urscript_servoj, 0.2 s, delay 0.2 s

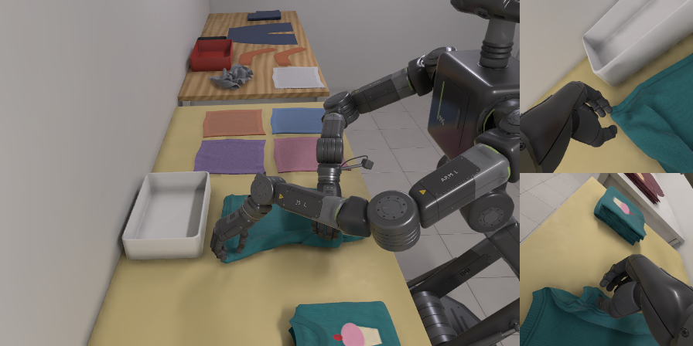R joints 61 19 -80 100 64 -57 -6, 379 86 53, 0 0 -100, 14 99 0, 18, tips 15 30 125, 21 63 126, 4 63 126, -13 63 122, -28 66 109. L joints 68 22 -76 64 41 -58 49, 653 136 46, -1 0 -100, -100 -1 1, 22, tips 15 -28 124, 21 -65 126, 4 -66 125, -13 -66 122, -28 -68 109. Torso joints 301. Base. Camera 575 998 823, 0 -85 -53, -100 2 -3
servoj([1.0611, 0.3293, -1.3973, 1.7373, 1.1216, -0.9945, -0.1010]) # right
rq_move(208) # right
set_thumb([0.015, 0.030, 0.125]) # right
set_index([0.021, 0.063, 0.126]) # right
set_middle([0.004, 0.063, 0.126]) # right
set_ring([-0.013, 0.063, 0.122]) # right
set_little([-0.028, 0.066, 0.109]) # right
servoj([1.1906, 0.3856, -1.3258, 1.1124, 0.7168, -1.0115, 0.8636]) # left
rq_move(196) # left
set_thumb([0.015, -0.028, 0.124]) # left
set_index([0.021, -0.065, 0.126]) # left
set_middle([0.004, -0.066, 0.125]) # left
set_ring([-0.013, -0.066, 0.122]) # left
set_little([-0.028, -0.068, 0.109]) # left
set_torso([0.301])
set_base([0.000, 0.000, 0.0000])

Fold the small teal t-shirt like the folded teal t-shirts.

servoj([1.0613, 0.3180, -1.3999, 1.7255, 1.1256, -0.9937, -0.1102]) # right
set_thumb([0.015, 0.030, 0.124]) # right
set_ring([-0.013, 0.064, 0.122]) # right
servoj([1.1885, 0.3612, -1.3236, 1.0946, 0.6669, -1.0395, 0.9451]) # left
rq_move(198) # left
set_thumb([0.015, -0.029, 0.124]) # left
